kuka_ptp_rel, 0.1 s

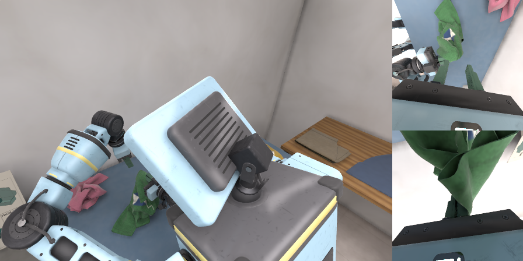R joints 102 4 -109 106 -13 -93 -73, 530 87 239, 98 21 -1, -21 98 0, 2. L joints 121 34 -76 93 99 -95 140, 526 136 359, 14 -21 -97, 97 -18 18, 40. Torso joints 456. Base. Camera -85 290 911, 64 -51 -57, -61 -79 2

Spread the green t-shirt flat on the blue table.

R: PTP_REL {A1 -0.55, A2 0.81, A3 1.99, A4 0.94, A5 2.19, A6 0.36, A7 0.72}
R: GRIP(0.2)
L: PTP_REL {A1 -0.13, A2 0.57, A3 0.10, A4 -0.43, A5 -0.10, A6 -0.87, A7 -4.32}
